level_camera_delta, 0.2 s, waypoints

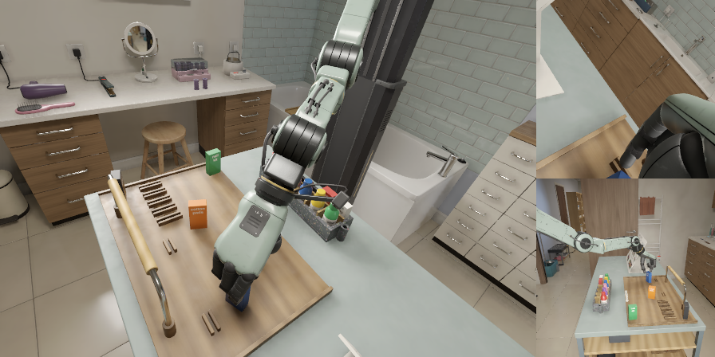R 14 434 260, -6 100 3, -51 0 -86, 18, tips 20 31 148, 21 82 150, 8 52 90, -14 48 80. Base. Camera 527, 7 61 79, 99 -12 0

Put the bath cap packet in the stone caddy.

R500502500500500500499t500500500i500500500m500500500r500500500 B500500500
